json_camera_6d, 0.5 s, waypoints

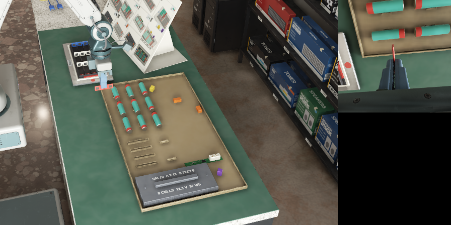R -224 -98 1683, -3 76 65, 29 63 -72, 2. Base. Camera 1105, 4 -76 -65
{"arm": {"position": [-0.224, -0.098, 1.683], "rotation": [0.956, -0.172, 0.239, 0.293, 0.631, -0.718], "gripper": 0.002}, "base": [0.000, 0.000, 0.000]}

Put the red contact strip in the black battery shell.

{"arm": {"position": [-0.281, -0.160, 1.763], "rotation": [0.955, -0.173, 0.239, 0.294, 0.634, -0.715], "gripper": 0.000}, "base": [0.000, 0.000, 0.000]}
